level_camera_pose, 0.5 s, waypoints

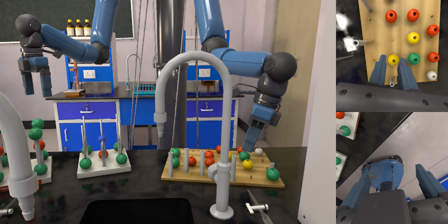R -463 133 846, 0 100 0, -86 0 50, 94. L 223 251 632, -26 96 10, 37 0 93, 26. Base. Camera 1135, 0 24 97, 100 1 0
R384533462500600500414500550094 L556563408474596510537500593026 B500500500

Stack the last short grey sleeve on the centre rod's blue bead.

L573569405471595511535500594026
